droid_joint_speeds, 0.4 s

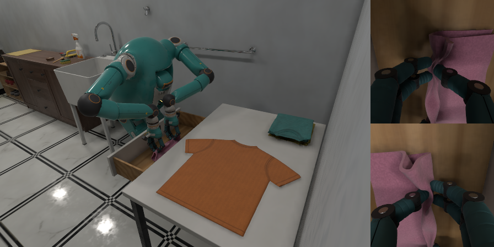R joints 47 86 -66 141 51 -68 -101, 257 -289 680, -1 0 -100, -100 5 1, 1, tips 0 -13 145, 12 4 146, -12 6 147. L joints 94 4 -89 94 -115 82 109, 270 -149 679, 1 -1 -100, 100 -6 1, 0, tips 0 10 145, 12 -9 145, -12 -7 145. Torso joints 403. Base. Camera 927 -1049 1408, -46 73 -50, 86 50 -6

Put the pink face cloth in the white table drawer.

[-0.04, -0.02, -0.02, -0.01, -0.07, 0.01, 0.02, 1.00, 0.000, -0.007, 0.006, 0.000, 0.007, 0.004, 0.000, 0.008, 0.004, -0.03, -0.02, -0.03, -0.01, -0.03, -0.02, 0.02, 1.00, 0.000, 0.009, 0.006, 0.000, -0.009, 0.005, 0.000, -0.007, 0.004, 0.000, 0.000, 0.000, 0.000]
